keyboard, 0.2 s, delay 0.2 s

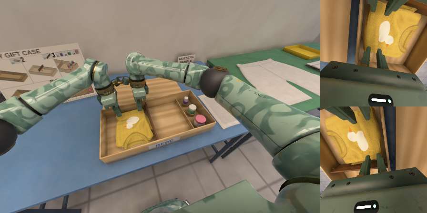R -104 420 376, -6 98 -17, -31 14 94, 18. L -196 418 339, 14 99 -9, 31 -13 -94, 18. Base. Head -18 48. Camera 494, 0 74 67, 100 0 0

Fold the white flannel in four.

R> d2 r16 s5 i1 L> d1 r16 s5 i1
